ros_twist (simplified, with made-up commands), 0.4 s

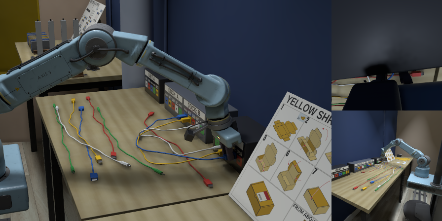R 728 -217 48, 26 0 -97, 0 -100 0, 19. Base. Camera 126 -1364 608, 32 89 -32, 94 -34 0

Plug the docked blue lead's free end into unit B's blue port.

twist: {linear: {x: -0.003, y: 0.001, z: 0.002}, angular: {x: -0.01, y: 0.02, z: 0.00}}
gripper: {position: 0.029}
cmd_vel: {linear: {x: 0.000, y: 0.000}, angular: {z: 0.000}}
